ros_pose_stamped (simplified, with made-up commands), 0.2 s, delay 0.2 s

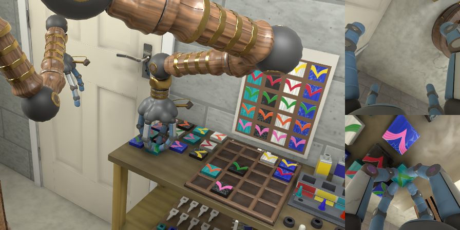R 544 -66 830, 0 0 -100, -99 -15 0, 32, tips 0 -25 178, 27 0 179, 0 26 178, -27 0 179. L 519 435 854, 0 0 -100, 0 -100 0, 195, tips 0 110 179, 110 0 179, 0 -110 179, -110 0 179. Base. Camera -280 -710 1461, 73 52 -44, 61 -78 10
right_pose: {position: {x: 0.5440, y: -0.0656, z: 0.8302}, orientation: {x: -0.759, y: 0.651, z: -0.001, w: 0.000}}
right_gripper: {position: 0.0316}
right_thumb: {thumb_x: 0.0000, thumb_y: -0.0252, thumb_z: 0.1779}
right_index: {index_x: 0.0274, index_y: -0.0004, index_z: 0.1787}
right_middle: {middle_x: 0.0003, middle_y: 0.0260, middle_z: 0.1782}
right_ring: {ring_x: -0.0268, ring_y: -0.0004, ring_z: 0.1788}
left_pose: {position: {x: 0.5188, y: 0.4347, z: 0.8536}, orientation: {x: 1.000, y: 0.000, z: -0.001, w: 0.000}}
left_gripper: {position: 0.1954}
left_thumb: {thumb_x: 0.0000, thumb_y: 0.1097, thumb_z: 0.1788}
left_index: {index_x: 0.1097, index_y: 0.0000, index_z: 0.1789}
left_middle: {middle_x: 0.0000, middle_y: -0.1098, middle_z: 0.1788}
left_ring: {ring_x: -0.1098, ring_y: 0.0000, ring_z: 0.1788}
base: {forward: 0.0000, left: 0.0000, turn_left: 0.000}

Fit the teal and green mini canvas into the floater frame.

right_pose: {position: {x: 0.5474, y: -0.0737, z: 0.8587}, orientation: {x: -0.720, y: 0.694, z: -0.001, w: 0.000}}
right_gripper: {position: 0.0164}
right_thumb: {thumb_x: 0.0000, thumb_y: -0.0173, thumb_z: 0.1740}
right_index: {index_x: 0.0134, index_y: -0.0004, index_z: 0.1717}
right_middle: {middle_x: 0.0003, middle_y: 0.0138, middle_z: 0.1722}
right_ring: {ring_x: -0.0127, ring_y: -0.0005, ring_z: 0.1719}
left_pose: {position: {x: 0.5187, y: 0.4345, z: 0.8539}, orientation: {x: 1.000, y: 0.000, z: -0.001, w: 0.000}}
base: {forward: 0.0001, left: 0.0001, turn_left: 0.000}
